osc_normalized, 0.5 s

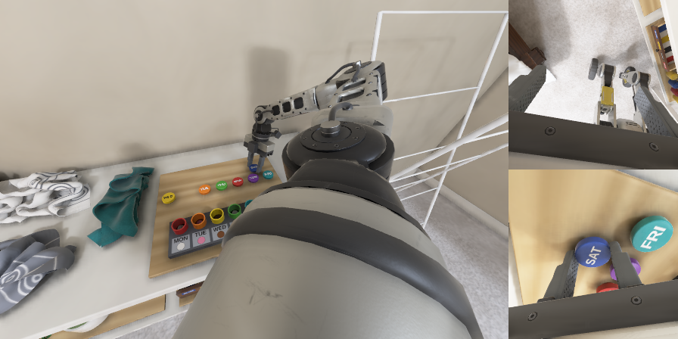R 280 -543 31, 8 25 -97, -95 32 0, 40. L 362 269 305, 0 0 -100, 0 -100 0, 110. Base. Head -66 43. Camera 74 -76 491, 30 -67 -68, -91 -41 0

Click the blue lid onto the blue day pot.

[-0.223, 0.295, 0.321, 0.011, 0.002, 0.036, 0.49, 0.000, 0.000, 0.000, 0.000, 0.000, 0.000, -1.00, 0.000, 0.000, 0.000, 0.000, 0.000]
